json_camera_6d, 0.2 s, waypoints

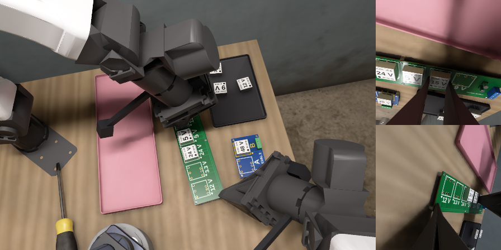R 62 119 538, -55 -17 82, -59 -61 -53, 0. L -16 -13 596, 44 28 85, -26 -87 42, 24. Camera 562, -9 -41 -91
{"right": {"position": [0.062, 0.119, 0.538], "rotation": [-0.587, 0.774, -0.238, -0.590, -0.610, -0.528], "gripper": 0.000}, "left": {"position": [-0.016, -0.013, 0.596], "rotation": [-0.860, 0.406, 0.310, -0.261, -0.871, 0.416], "gripper": 0.024}}

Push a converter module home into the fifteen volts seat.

{"right": {"position": [0.062, 0.119, 0.538], "rotation": [-0.586, 0.775, -0.237, -0.591, -0.609, -0.529], "gripper": 0.000}, "left": {"position": [-0.016, -0.012, 0.596], "rotation": [-0.861, 0.404, 0.310, -0.259, -0.872, 0.415], "gripper": 0.039}}
